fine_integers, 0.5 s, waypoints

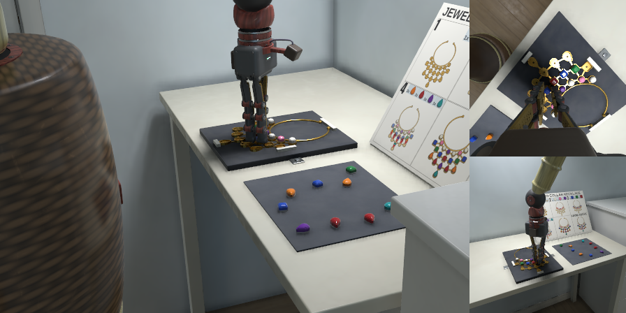R 579 326 818, 0 -1 -100, 81 58 -1, 14. Camera 57 -674 1246, 39 83 -39, 89 -44 -6
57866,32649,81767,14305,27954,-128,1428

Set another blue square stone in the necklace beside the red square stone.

57859,32655,82091,14298,27927,-65,2963
